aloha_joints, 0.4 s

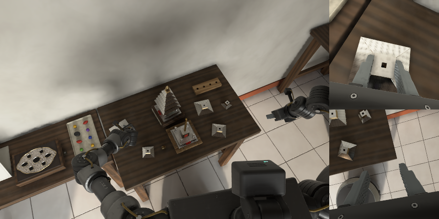R joints 111 67 -121 124 -60 -14 -49, 477 -398 1053, 35 7 -93, 21 -98 0, 54. L joints 57 37 -96 76 -26 -53 -49, 640 363 813, 60 30 -74, 44 -90 0, 38. Torso joints 848. Base. Camera 39 190 2095, 47 -6 -88, -17 -99 -2
[0.994, 0.646, -1.667, 1.325, -0.446, -0.918, -0.854, 0.34, 1.929, 1.166, -2.108, 2.170, -1.055, -0.251, -0.847, 0.49, 0.848, 0.000, 0.000, 0.000]

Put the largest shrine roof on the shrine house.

[1.001, 0.657, -1.651, 1.351, -0.475, -0.931, -0.844, 0.00, 1.929, 1.167, -2.108, 2.171, -1.055, -0.251, -0.848, 0.49, 0.848, 0.000, 0.000, 0.000]
